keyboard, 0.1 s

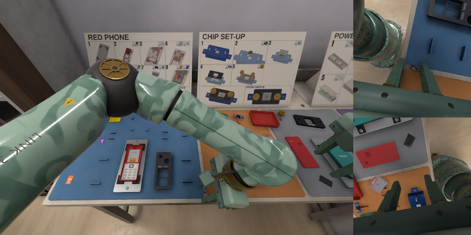R 378 334 155, 0 100 1, 0 1 -100, 48. L 81 434 114, -39 92 -1, -1 0 100, 33. Base. Head 0 48. Camera 447, 0 74 67, 100 0 0

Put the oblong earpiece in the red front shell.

L> s1 z3
